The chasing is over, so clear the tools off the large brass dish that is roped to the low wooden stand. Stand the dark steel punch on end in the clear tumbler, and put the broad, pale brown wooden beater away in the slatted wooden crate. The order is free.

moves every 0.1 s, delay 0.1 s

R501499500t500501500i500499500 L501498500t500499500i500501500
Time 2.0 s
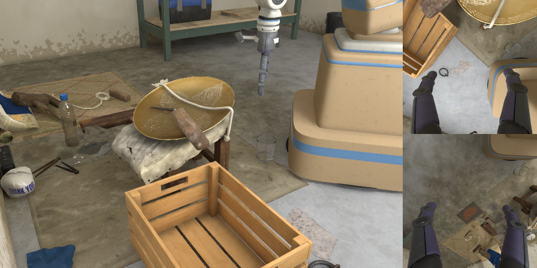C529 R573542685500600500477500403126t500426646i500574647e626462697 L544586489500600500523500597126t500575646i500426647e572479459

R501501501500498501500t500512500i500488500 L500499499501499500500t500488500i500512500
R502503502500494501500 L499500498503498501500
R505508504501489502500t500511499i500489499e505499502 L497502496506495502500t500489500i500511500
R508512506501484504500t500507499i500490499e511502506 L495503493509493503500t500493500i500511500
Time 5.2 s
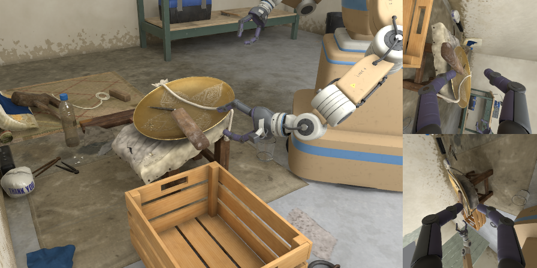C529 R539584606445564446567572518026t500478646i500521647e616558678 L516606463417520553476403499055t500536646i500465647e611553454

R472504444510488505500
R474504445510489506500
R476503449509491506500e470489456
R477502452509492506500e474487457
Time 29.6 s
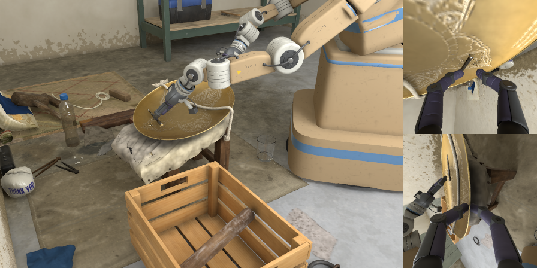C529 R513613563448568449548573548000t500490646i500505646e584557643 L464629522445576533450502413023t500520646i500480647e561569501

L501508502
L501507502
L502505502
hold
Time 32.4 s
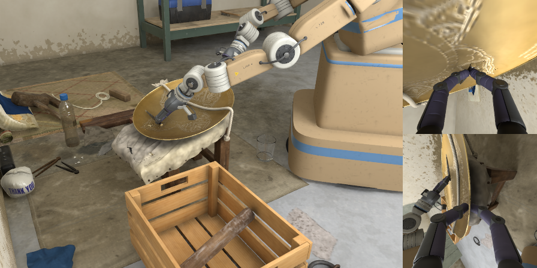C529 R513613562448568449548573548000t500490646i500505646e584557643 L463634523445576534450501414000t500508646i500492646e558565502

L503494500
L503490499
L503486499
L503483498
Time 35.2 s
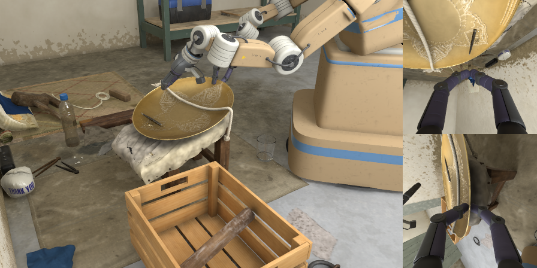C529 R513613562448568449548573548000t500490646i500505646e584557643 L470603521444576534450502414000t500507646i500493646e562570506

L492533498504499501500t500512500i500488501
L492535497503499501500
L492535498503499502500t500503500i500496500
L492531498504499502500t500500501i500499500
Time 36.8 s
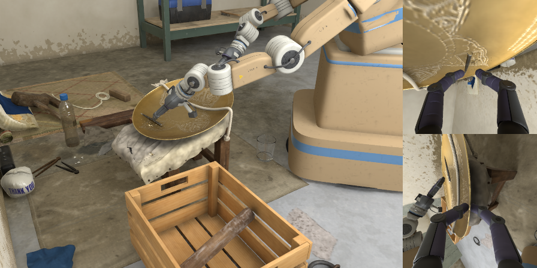C529 R513613562448568449548573548000t500490646i500505646e584557643 L463627520442571541450509414021t500519646i500482647e560568499

hold
hold
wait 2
L500501501501500500500
L499506503502500500500
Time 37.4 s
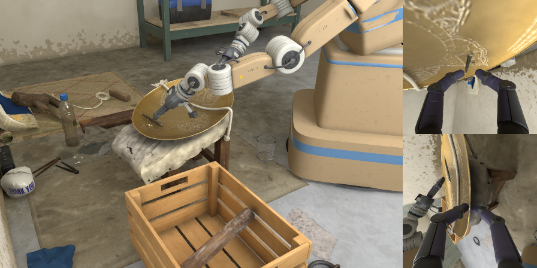C529 R513613562448568449548573548000t500490646i500505646e584557643 L463627520442571541450509414021t500519646i500482647e561568499

L499509503
L501510503e488484501
L501508501e490486502
L503506503e492488502
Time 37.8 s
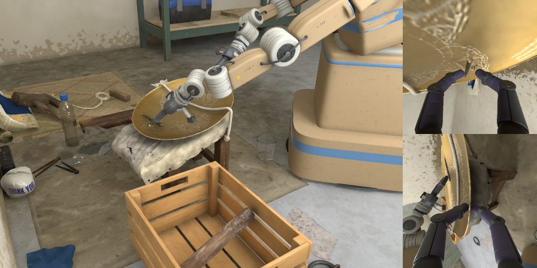C529 R513613562448568449548573548000t500490646i500505646e584557643 L462632521442570542450511414021t500519646i500482647e556562498

L503503504e495493502
L503501503e499499503
Le501503505
L504498500
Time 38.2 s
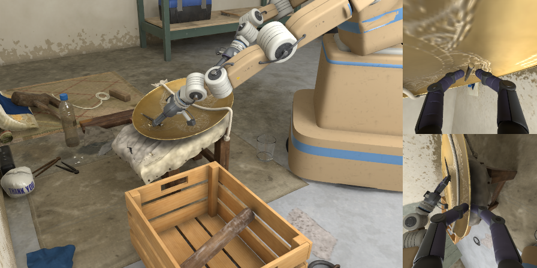C529 R513613562448568449548573548000t500490646i500505646e584557643 L462635522442570542450511414020t500519646i500482647e554559499

hold
hold
Lt500496501i500505500
Le502505504
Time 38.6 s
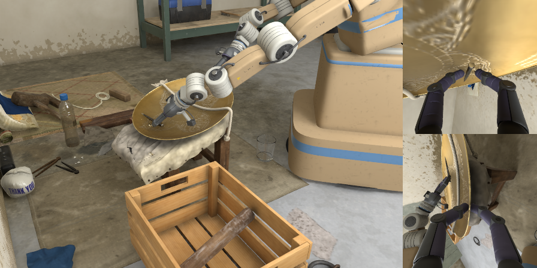C529 R513613562448568449548573548000t500490646i500505646e584557643 L462635522442570542450510414020t500518645i500482647e554559499

Li500505500
Lt500494500i500505500
Lt500494500i500505500
Lt500494500i500505500
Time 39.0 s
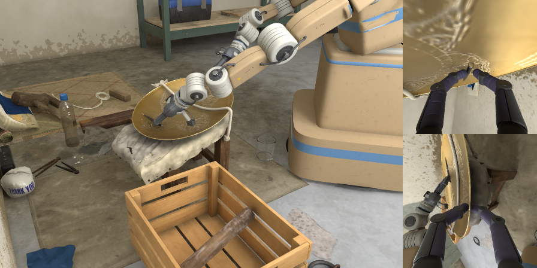C529 R513613562448568449548573548000t500490646i500505646e584557643 L462635521442570542450510414009t500513646i500488647e555561500

Lt500494500i500501500
Lt500499499i500503499
Lt500496498i500508497
Lt500496497i500510496
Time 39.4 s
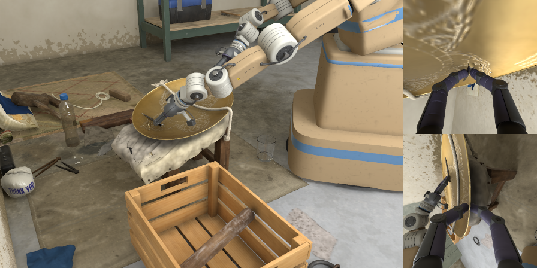C529 R513613562448568449548573548000t500490646i500505646e584557643 L462635522442570542450510414003t500509646i500489647e555561500

Lt500495498
Le501503502
hold
Le502504504
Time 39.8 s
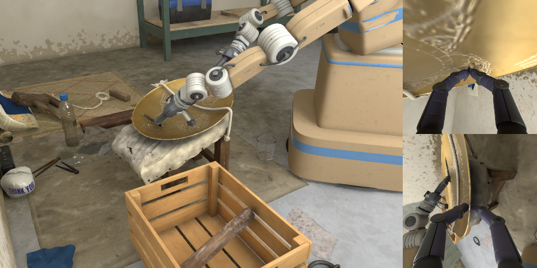C529 R513613562448568449548573548000t500490646i500505646e584557643 L462635522442570542450510414001t500508646i500490647e555561501

hold
Le501503504
hold
hold
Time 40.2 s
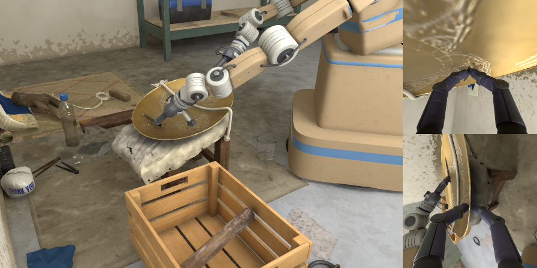C529 R513613562448568449548573548000t500490646i500505646e584557643 L462635522442570542450511414001t500508646i500491646e556562502

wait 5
Lt500497499i500505498
Lt500499500i500501500
Lt500501500i500499500
Lt500504500i500497500
Lt500506500i500495500
Lt500509500i500492500
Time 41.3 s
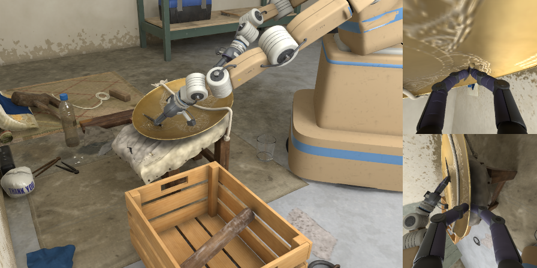C529 R513613562448568449548573548000t500490646i500505646e584557643 L462635522442570542450510414005t500510646i500489647e556563502

Lt500509500i500494500
Lt500509501i500498500
hold
L503497500t500505501
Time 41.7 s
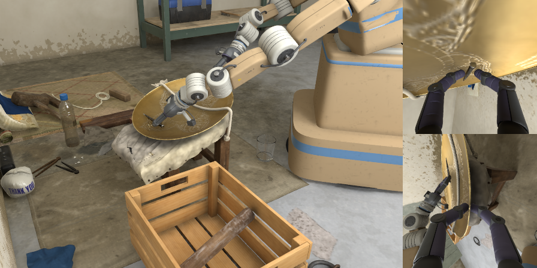C529 R513613562448568449548573548000t500490646i500505646e584557642 L462635522442570542450510414018t500517645i500483647e556563503

hold
L504498499t500504502
L505498498
L506499498t500503502
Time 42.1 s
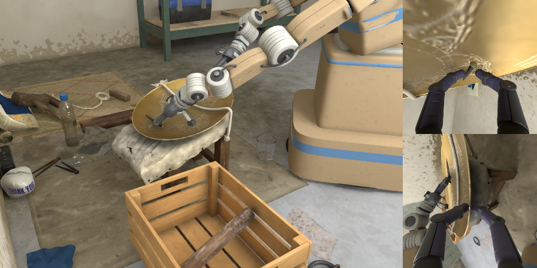C529 R513613562448568449548573548000t500490646i500505646e584557642 L462635522442570542450510414018t500518645i500484647e556563503

L506501499
Lt500502502
Lt500497501i500505500
Lt500496500
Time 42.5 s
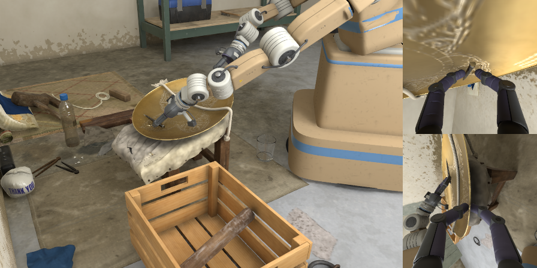C529 R513613562448568449548573548000t500490646i500505646e584557642 L462635521442570542450510414018t500518646i500484647e557564503

Lt500495500i500505500
Lt500494500i500505500
Li500501500
Lt500495500
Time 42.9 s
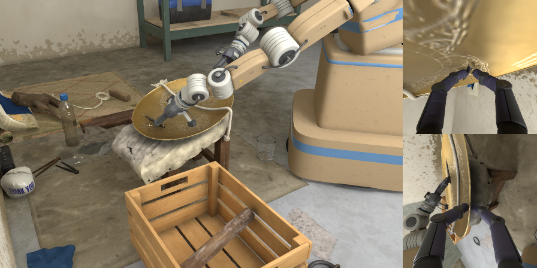C529 R513613562448568449548573548000t500490646i500505646e584557642 L462635521442570542450510414008t500512646i500488647e557564503

Lt500495500
Lt500495500
Lt500499500i500503499
Lt500497498i500508497
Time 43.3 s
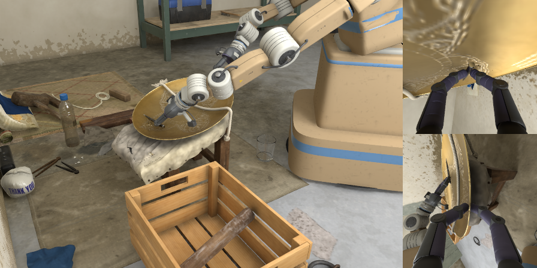C529 R513613562448568449548573548000t500490646i500505646e584557642 L462635521442570542450510414004t500508646i500487647e557564503

Li500509497
Lt500496498
hold
hold
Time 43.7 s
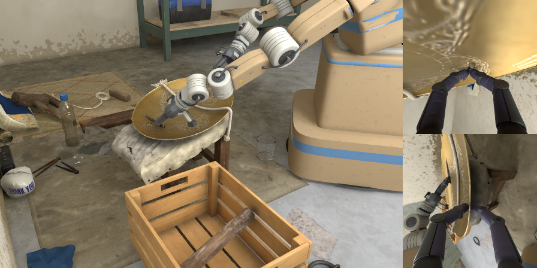C529 R513613562448568449548573548000t500490646i500505646e584557642 L463635521442570542450510414002t500508645i500490646e557564503

hold
hold
hold
hold
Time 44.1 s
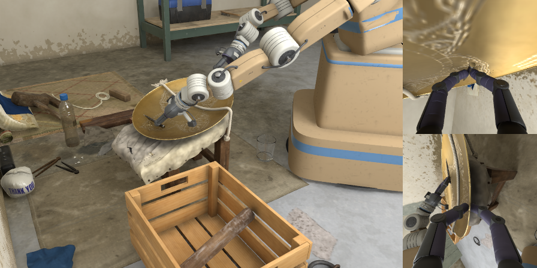C529 R513613562448568449548573548000t500490646i500505646e584557642 L463635521442570542450510414002t500508645i500490646e557564503

hold
hold
L504498501
L504496501
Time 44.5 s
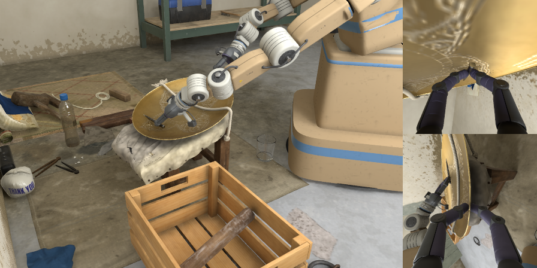C529 R513613562448568449548573548000t500490646i500505646e584557642 L463635521442570542450510414002t500508645i500490646e557564503

L504493500
L503490500
L503488500i500503499
L502486499t500498500i500502499
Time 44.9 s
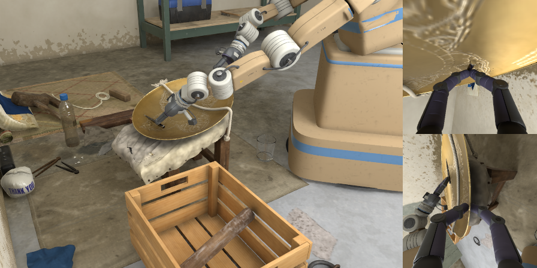C529 R513613562448568449548573548000t500490646i500505646e584557643 L463633521443570542450510414000t500506645i500493646e559566504

L502486499
L502486499i500503499
L502485499t500498499i500504499
L501484499t500497498i500505498
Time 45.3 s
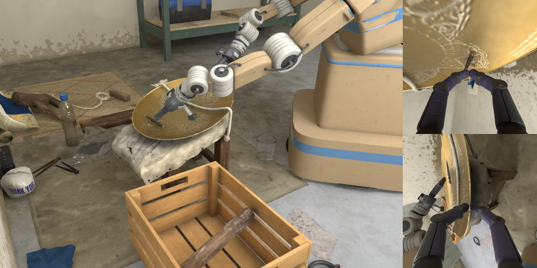C529 R513613562448568449548573548000t500490646i500505646e584557643 L463628520442570542450510414000t500506646i500492646e560569506

L501485499
L502486498500500500500t500498499i500504499
L502488498
L501490499
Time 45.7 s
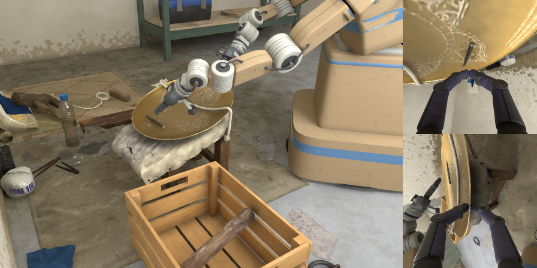C529 R513613562448568449548573548000t500490646i500505646e584557643 L463623519443571542450510414000t500506645i500493646e561570508

hold
L501496500
hold
hold
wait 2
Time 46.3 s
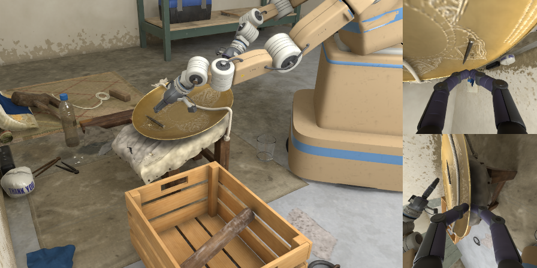C529 R513613562448568449548573548000t500490646i500505646e584557643 L463622519443570542450511414000t500506645i500493646e561569508

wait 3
Lt500500501i500501500
Lt500513505i500486505
Lt500538507i500461506
Lt500557503i500450504
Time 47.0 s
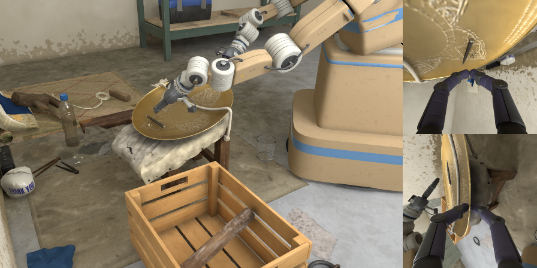C529 R513613562448568449548573548000t500490646i500505646e584557643 L463622519443570542450510414009t500513649i500487649e561569508

Lt500549498i500448497
Lt500531494i500464493
Lt500515495i500479494
Lt500509497
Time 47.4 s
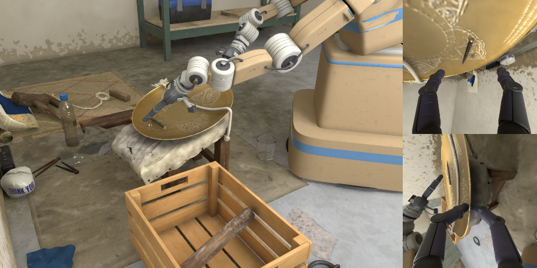C529 R513613562448568449548573548000t500490646i500505646e584557643 L463622519443570542450510414115t500567649i500435650e561569508

Lt500505498
hold
Lt500489500i500511500
L501498500t500487500i500512500
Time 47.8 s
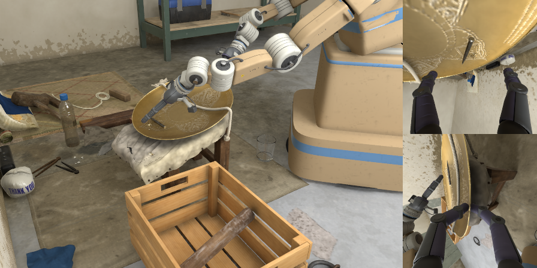C529 R513613562448568449548573548000t500490646i500505646e584557643 L463622519443570542450510414126t500575646i500427647e561569508

Lt500488500i500511500
L501498500t500492499i500510499
L502499501t500494500i500511500
Lt500495500i500511500
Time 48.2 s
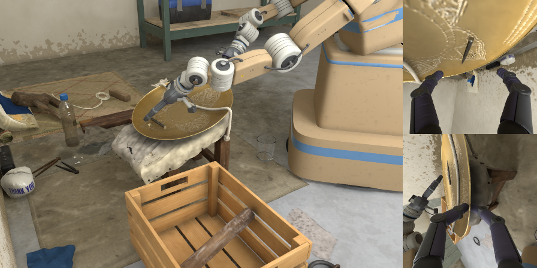C529 R513613562448568449548573548000t500490646i500505646e584557643 L463622519443570542450511414104t500561646i500440647e561569508

L502499501499499499500t500494500i500512500
L501499500t500493500i500512496
Lt500492500i500512492
L501499500t500492500i500513485
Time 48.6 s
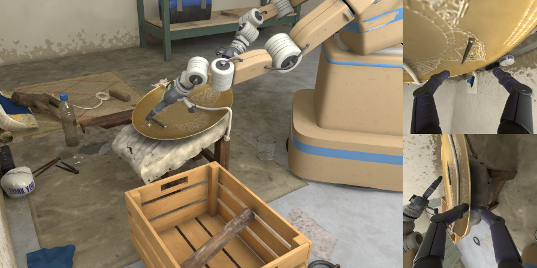C529 R513613562448568449548573548000t500490646i500505646e584557643 L463623519443571541451510413082t500553646i500455646e561569508

L502499501t500492497i500511487
L502500501t500492494i500510491
L502500501499499499500t500492491i500510497
L501500500t500490488i500511499
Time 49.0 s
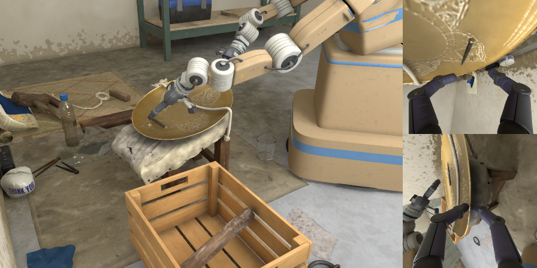C529 R513613562448568449548573548000t500490646i500505646e584557643 L463624519443571541451510413054t500541642i500471631e561570508

Lt500489489i500505500
L502499500500500499500t500491493i500505500
L502500500t500493497
L502500500t500495499
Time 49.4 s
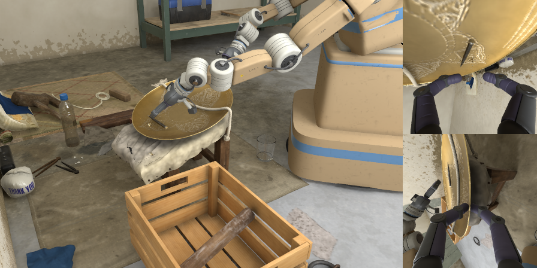C529 R513613562448568449548573548000t500490646i500505646e584557643 L463624519444573540452510413035t500530631i500478631e561569508

L501500501499499500500t500495500
L502500501499499499500t500496500
L502500501499499499500t500494498i500506497
L502500500t500498500i500501500
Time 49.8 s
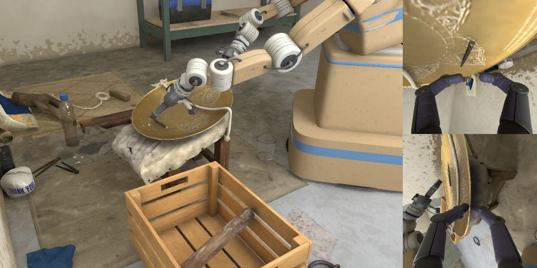C529 R513613562448568449548573548000t500490646i500505646e584557643 L463625519444573539453510412027t500524630i500481631e561569508

L502500500t500496498i500507497
L501500500499499499500t500499501i500498501
L501500501
L502500501i500496502
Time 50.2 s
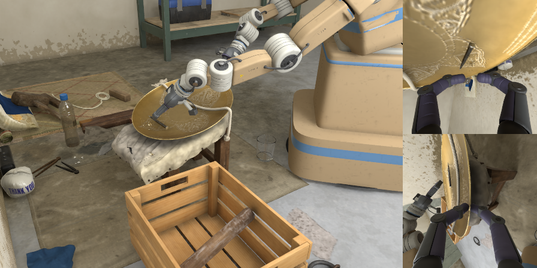C529 R513613562448568449548573548000t500490646i500505646e584557643 L463627519445574538454510412018t500520629i500485629e561569508

L502500500499500499500
L502500500499499499500
L501500500
L502501501500499499500
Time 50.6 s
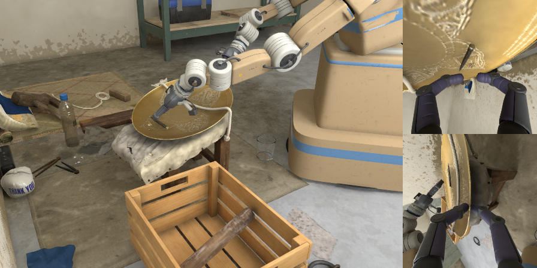C529 R513613562448568449548573548000t500490646i500505646e584557643 L463628519445576536455510411022t500520630i500481631e561569508

L502501501
L502501501499500499500
hold
L501498500
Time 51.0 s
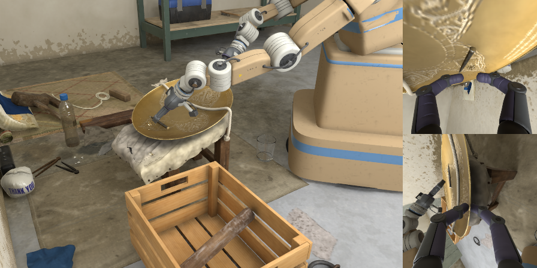C529 R513613562448568449548573548000t500490646i500505646e584557643 L464629519446576535456510411022t500520630i500481631e560569508

L502498500500499500500
hold
hold
L504500500500502499500t500499500
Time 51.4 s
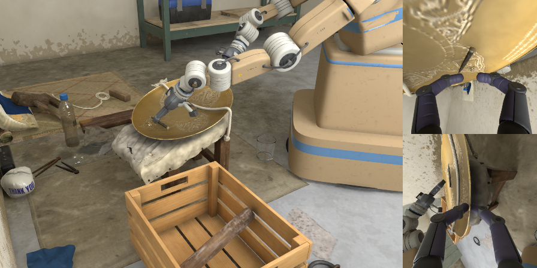C529 R513613562448568449548573548000t500490646i500505646e584557643 L464630519446577535456510411022t500520630i500481631e560569508

L506503499500504498500
L507505497500505498500
L508504497500505498500e493492492
L507504498500504498500e494493494
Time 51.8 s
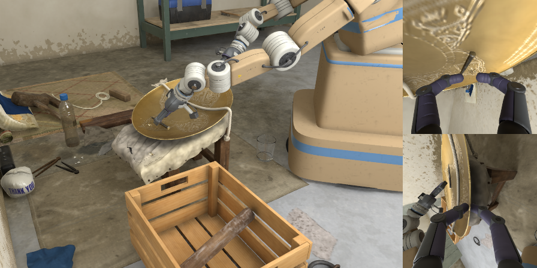C529 R513613562448568449548573548000t500490646i500505646e584557643 L465632518449578537453511413021t500519630i500481631e559567505

L506504500e494494494
L504505500500501499500e495493493
L504504501e495492494
L503503501e496493496
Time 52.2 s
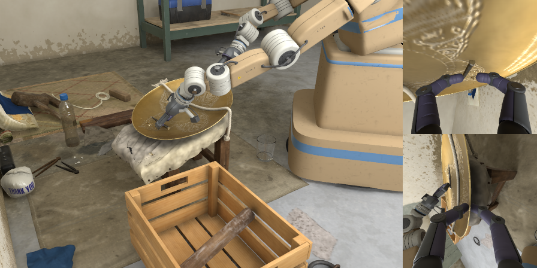C529 R513613562448568449548573548000t500490646i500505646e584557643 L467635518452579539449512415021t500519630i500481631e558565503

L503500501e496494497
L503499501e497496498
hold
L502497500
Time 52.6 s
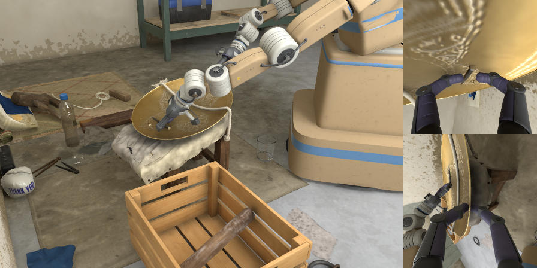C529 R513613562448568449548573548000t500490646i500505646e584557643 L467637518453579540449512415021t500519630i500481631e557564502

hold
Lt500495500i500505500
hold
Li500505500
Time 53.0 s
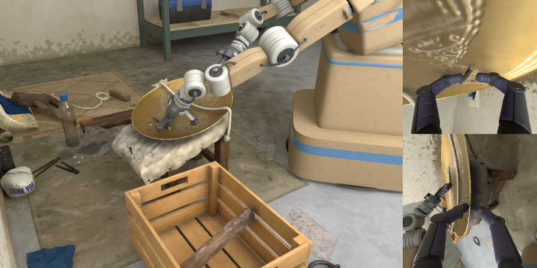C529 R513613562448568449548573548000t500490646i500505646e584557643 L467637518453579539449512415017t500517630i500483631e556563502

Lt500497500i500505500
Lt500497500i500505500
Lt500497500i500505500
Lt500497500i500499500
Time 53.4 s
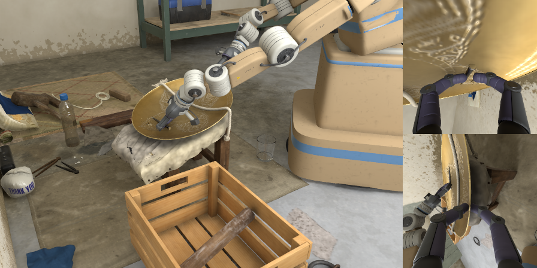C529 R513613562448568449548573548000t500490646i500505646e584557643 L467637518453579539449512415007t500512630i500489631e556563502

Lt500496500i500498500
Lt500496500
Lt500496500
Lt500496500
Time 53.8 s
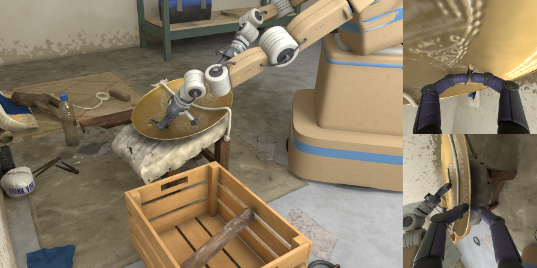C529 R513613562448568449548573548000t500490646i500505646e584557643 L467637518453579539449512415004t500509630i500488631e556563502

Lt500500499i500504498
Li500505498
Lt500500498
hold
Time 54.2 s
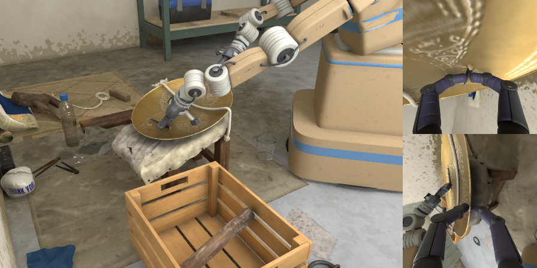C529 R513613562448568449548573548000t500490646i500505646e584557643 L467637518453579539449512415004t500508630i500488631e556563502

hold
hold
hold
hold
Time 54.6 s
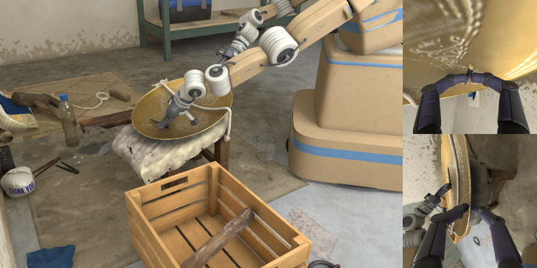C529 R513613562448568449548573548000t500490646i500505646e584557643 L467637518453579539449512415004t500509630i500489630e556563502

hold
hold
hold
hold
